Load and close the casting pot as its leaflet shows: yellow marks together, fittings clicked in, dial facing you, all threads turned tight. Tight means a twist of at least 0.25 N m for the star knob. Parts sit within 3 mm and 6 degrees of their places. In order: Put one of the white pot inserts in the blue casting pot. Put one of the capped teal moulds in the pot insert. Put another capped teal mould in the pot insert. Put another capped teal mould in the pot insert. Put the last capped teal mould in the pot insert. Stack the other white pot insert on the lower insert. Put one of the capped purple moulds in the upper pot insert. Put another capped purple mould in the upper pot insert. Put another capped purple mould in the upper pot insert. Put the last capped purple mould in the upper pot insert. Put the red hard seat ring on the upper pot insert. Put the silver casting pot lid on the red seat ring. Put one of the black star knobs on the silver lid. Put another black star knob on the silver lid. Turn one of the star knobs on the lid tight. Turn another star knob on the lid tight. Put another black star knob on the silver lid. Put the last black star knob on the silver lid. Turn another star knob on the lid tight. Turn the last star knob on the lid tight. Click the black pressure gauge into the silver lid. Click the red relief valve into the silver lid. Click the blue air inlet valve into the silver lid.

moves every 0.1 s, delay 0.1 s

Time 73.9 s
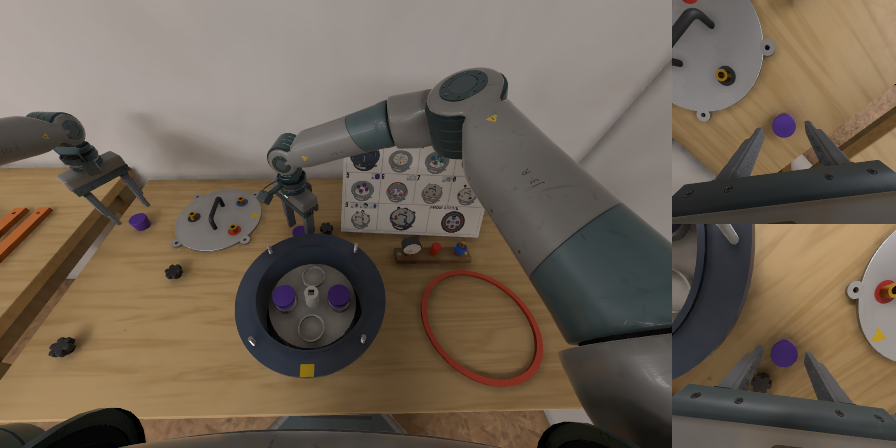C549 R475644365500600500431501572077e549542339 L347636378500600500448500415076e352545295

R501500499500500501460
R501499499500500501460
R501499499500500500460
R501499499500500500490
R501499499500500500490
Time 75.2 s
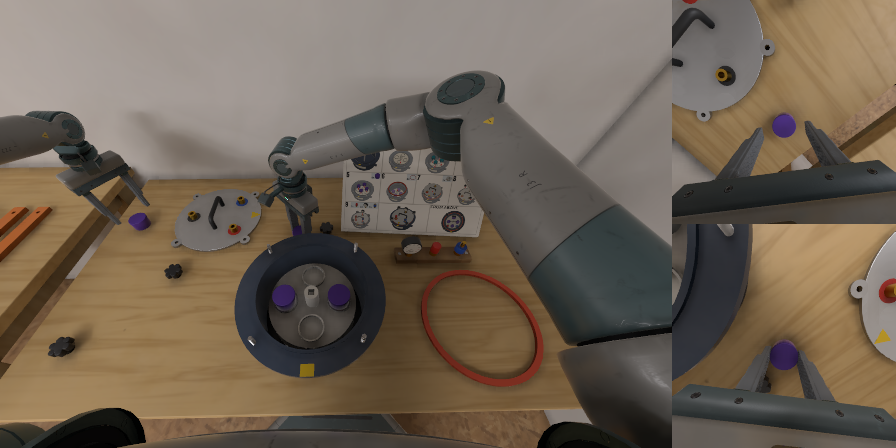C549 R475645365500600500431500572048e549543339 L347636378500600500448500415076e352545295

R503426484
R505418479
R506418472500500500500e515445489
R509436456
R512457438
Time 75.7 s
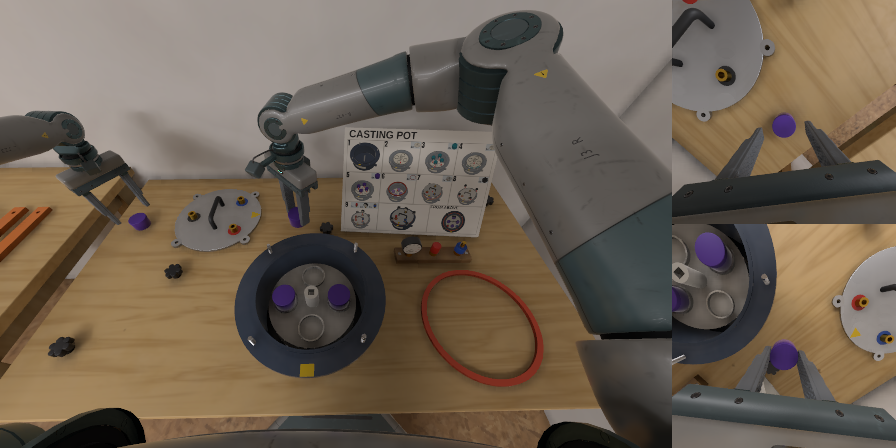C549 R476618359500600500431499572048e555525337 L347636378500600500448500415076e352545295

R515479422
R516490415e511472490
R517496411e506475490
R518499410e499476490
R518501410e494480491
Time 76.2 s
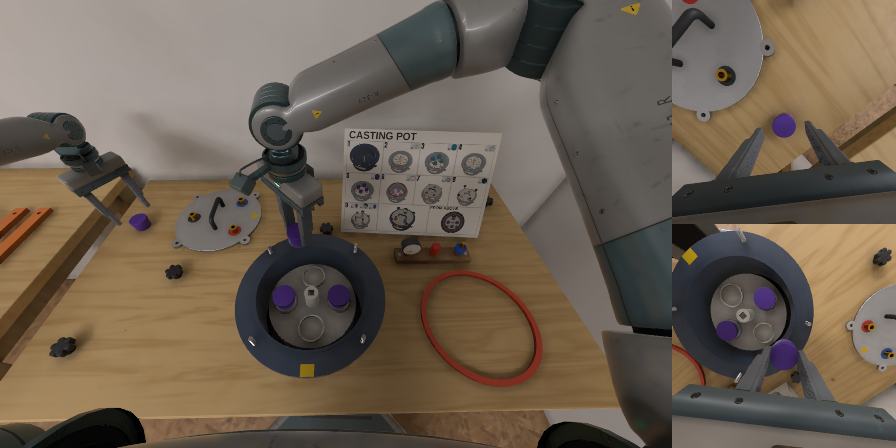C549 R481608331500600502431499572048e560510332 L347636378500600500448500415076e352546295

R518505412e486483492
R516518421e477494496
R513533433e469507501
R509544455e469520507
R505545475
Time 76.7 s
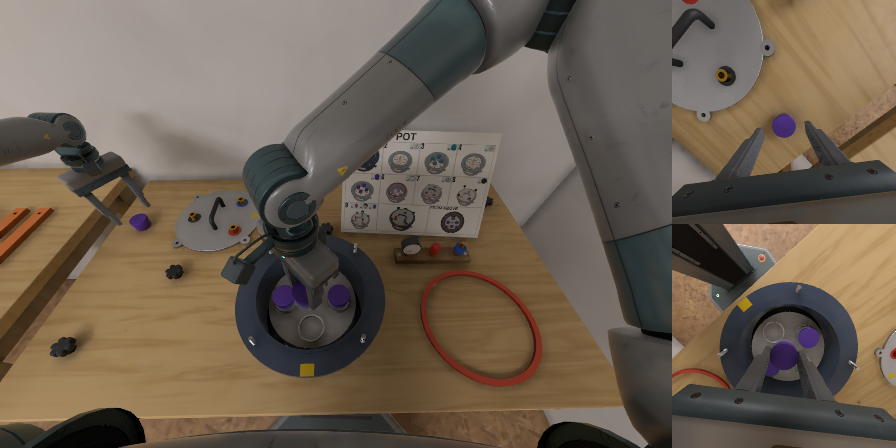C549 R487612299500600501431499572048e554503329 L347636378500600500448500415076e352546296

R503532490
hold
hold
hold
hold
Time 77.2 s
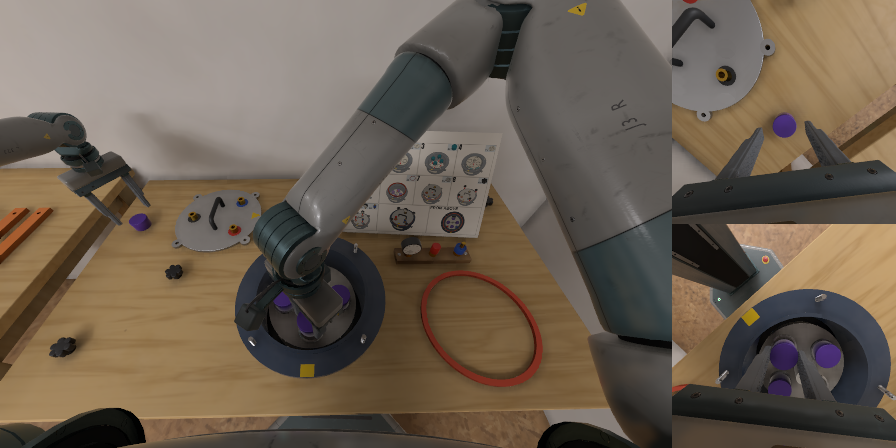C549 R488624293500600500431500572048e548510331 L347636378500600500448500415076e352546295

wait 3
R501500500
hold
hold
R500507499 L501510499
R500513499 L500520499
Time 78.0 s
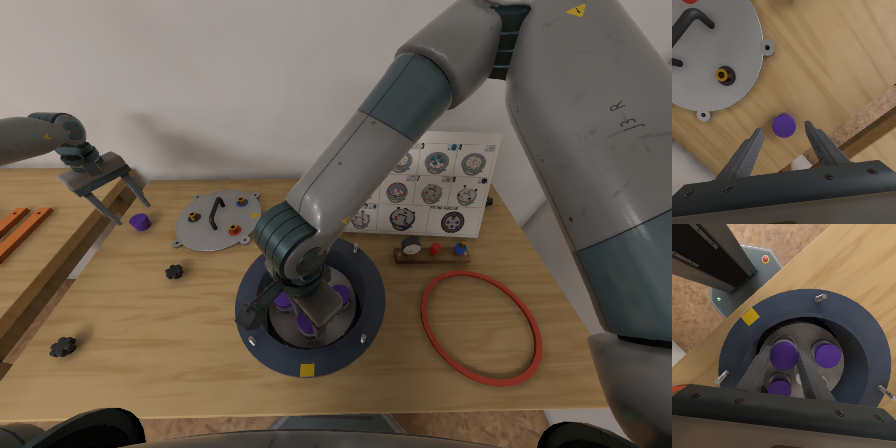C549 R488624293500600500431500572048e548511331 L347636378500600500448500415076e352546295

R500517498 L500528499
R500516499 L500526500
L501517499
R501505498 L501508499
R501501498
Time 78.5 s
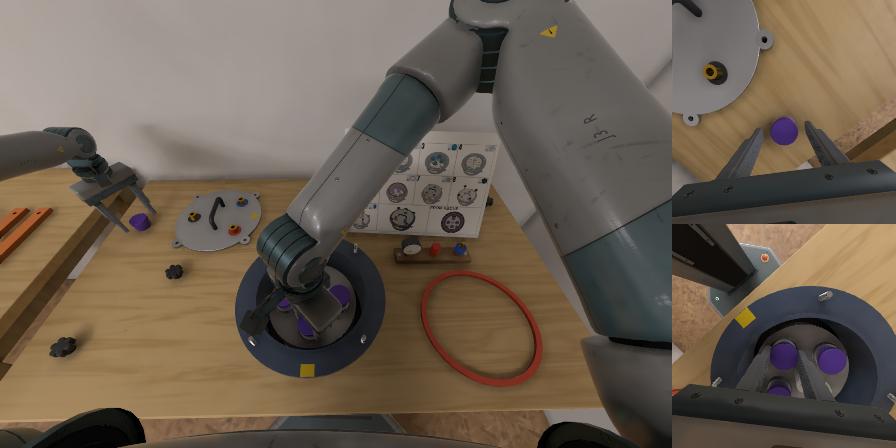C549 R488630293500600500431500572048e546515333 L347646378500600500448500415076e353550297

R501501498500500500510 L501499499501500500460
L501499499501500500460
L501498499500500500460
L501498499500500500490
L501498499500500500490
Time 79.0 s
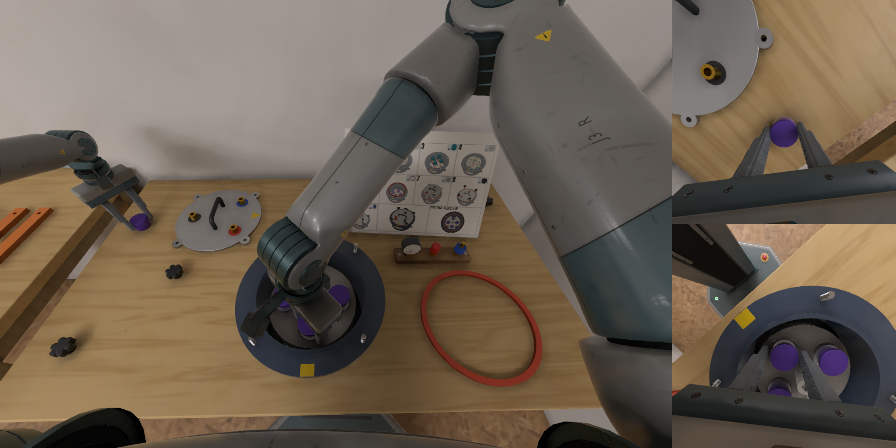C549 R488631293500600500431500572058e545516333 L347646378500600500448500415047e353550297

L501498499500500500490
hold
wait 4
R501480499 L505484497
R504461500e516470490 L512470494
R518447507500502500500e539460487 L530458488500501501500
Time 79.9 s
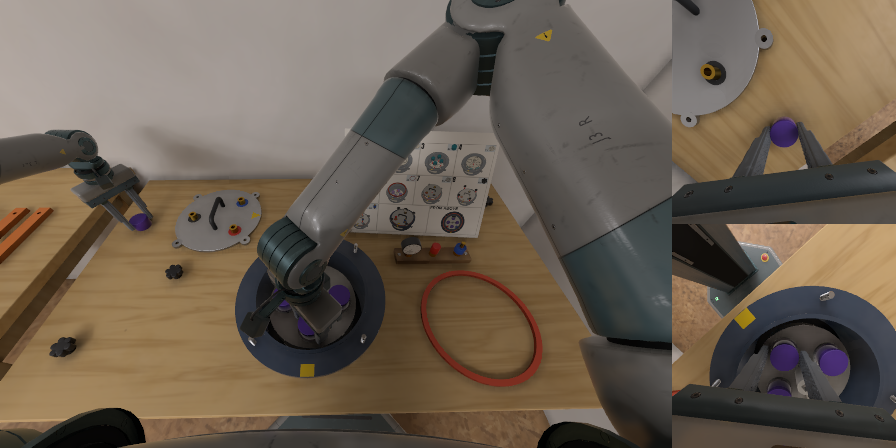C549 R488630293500600500431500572058e546515333 L348646378500600500448500415047e353550297

R537447514500503500480e562462487 L548455480500502500500
R557460524500505500500e583475489 L564459474500503500500
R571476531500506500500e595489489 L572464471
R578490534500506500500e599500486 L576469469499503500500
R580498535500506500500e600508481 L577472469
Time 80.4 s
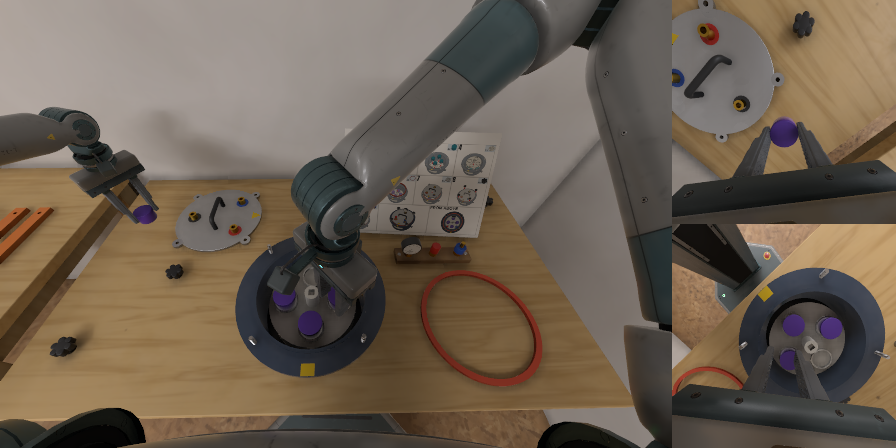C549 R502612300500600500434499575038e570502328 L365630371499600501446500416047e349542290

R580504535500506499500e597514476 L577473468499503499500
R581509534500506499500e593519471 L577473468e507484507
R580517534500506499500e586525468 L578473468499503499500
R579524534501506499500e579530467 L578472468
R576532533501506499500e572541468 L578473468499503499500
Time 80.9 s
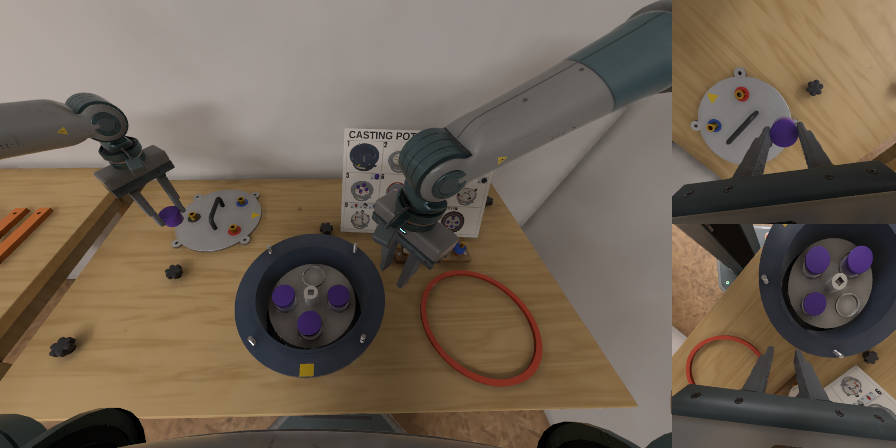C549 R533613314499600500441500581038e609507318 L395619359499600501443500418047e349536289

R573539532501506499500e567552469 L578473468
R569546530500506499500e562565470 L578473469499503499500
R564551527500505499500e550563473 L578473468
R550552520 L578474468499503500500
R533547513501502498500 L578475468
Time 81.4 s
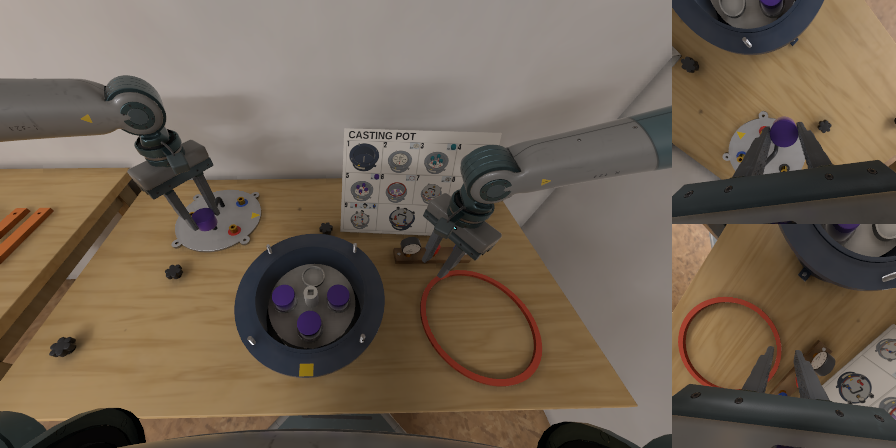C549 R561629327499600499447500585038e637528305 L425609347500600501441500420047e357527299

R517532506 L578478468499503499500e549473540
R506517502 L579481468e556473541
L580488467499503499500e562475542
L581496466e569480543
L580508467500502499500e574487543
